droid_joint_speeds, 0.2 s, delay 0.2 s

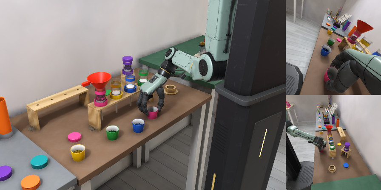R joints 14 -10 92 36 -90 -95, 353 53 40, -9 1 -100, 17 99 0, 46, tips 20 22 149, 31 87 150, 8 88 151, -13 52 67. Torso joints 825. Camera -603 738 733, 74 -49 -47, -54 -84 2

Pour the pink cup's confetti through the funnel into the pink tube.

[0.00, -0.01, 0.02, 0.00, -0.02, 0.01, 0.56, 0.000, -0.015, 0.001, 0.000, 0.014, 0.000, 0.000, 0.014, 0.001, 0.000, 0.000, 0.000, 0.000]
